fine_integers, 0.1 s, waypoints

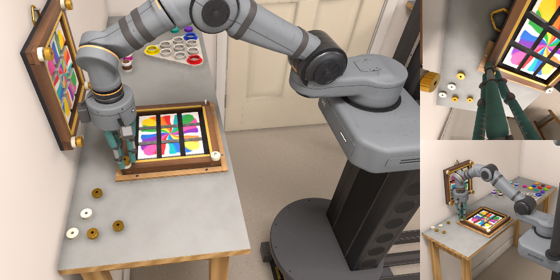R 683 36 53, 0 0 -100, -40 -91 0, 22. Camera 544 667 700, -9 -72 -69, -99 12 0
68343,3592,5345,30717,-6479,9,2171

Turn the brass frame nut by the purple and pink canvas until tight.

68406,3594,5403,28991,-12053,99,1294
